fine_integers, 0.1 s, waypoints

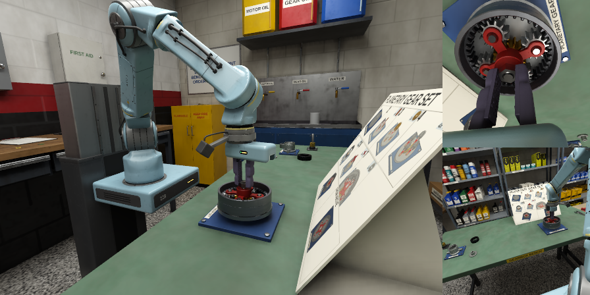R 531 -181 86, 0 0 -100, -97 26 0, 18. Camera 698 -627 256, -42 88 -20, 90 42 -3
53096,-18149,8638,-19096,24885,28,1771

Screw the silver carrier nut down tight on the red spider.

53482,-17791,8539,-12702,28679,9,0
